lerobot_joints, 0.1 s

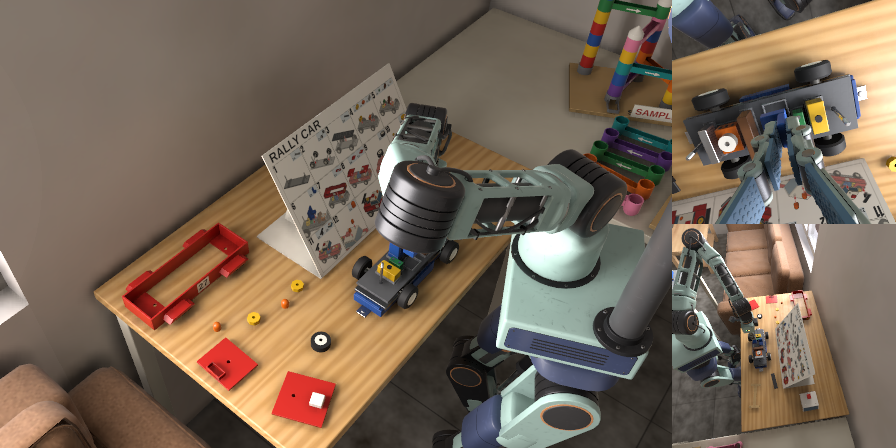R joints -54 66 -85 146 79 68 115, 288 -77 139, -1 0 -100, 40 92 0, 8. Torso joints 406. Base. Camera 192 845 1138, 18 -66 -73, -96 -28 1
{"j1.pos": -54.3, "j2.pos": 65.6, "j3.pos": -85.5, "j4.pos": 146.1, "j5.pos": 78.8, "j6.pos": 67.5, "j7.pos": 114.9, "grip.pos": 6, "t1.pos": 406.0, "forward.pos": 0.0, "left.pos": 0.0, "turn_left.pos": 0.0}

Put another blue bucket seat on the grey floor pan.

{"j1.pos": -52.3, "j2.pos": 66.9, "j3.pos": -80.8, "j4.pos": 146.3, "j5.pos": 83.7, "j6.pos": 66.1, "j7.pos": 112.6, "grip.pos": 0, "t1.pos": 406.9, "forward.pos": 0.0, "left.pos": 0.0, "turn_left.pos": 0.0}
